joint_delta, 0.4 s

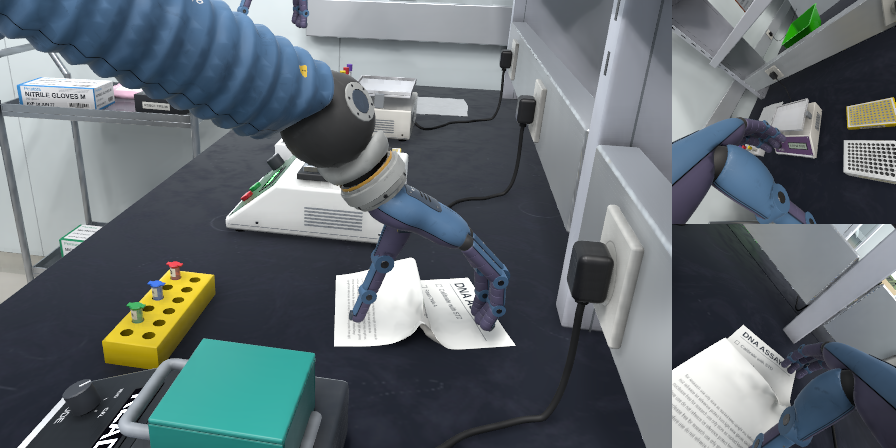R joints 2 120 -17 102 80 -34 60, 643 -766 24, 2 -1 -100, 85 -53 2, 116, tips 15 -24 140, 23 107 142, 6 107 142, -11 107 137. L joints 104 13 -67 82 56 -98 60, 842 -83 245, 0 0 -100, -100 0 0, 116, tips 15 27 139, 23 -111 142, 6 -111 142, -10 -112 137. Torso joints 225. Camera 239 -1185 373, 52 75 -40, 83 -56 2

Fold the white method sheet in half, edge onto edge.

R491492504496493505497499t500501500i500500500m500500500r500500500
